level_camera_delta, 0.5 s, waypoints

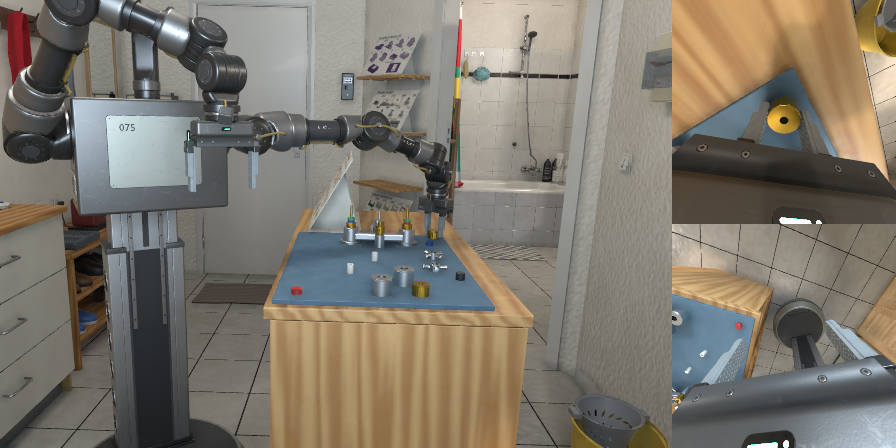R -216 148 1031, 0 100 0, -87 0 -49, 110. L 343 399 1757, -1 100 -1, 71 0 -70, 41. Base. Camera 1292, 1 21 98, 100 -3 0

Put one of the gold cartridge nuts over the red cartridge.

R500500500 L404353423500463500490 B500500500
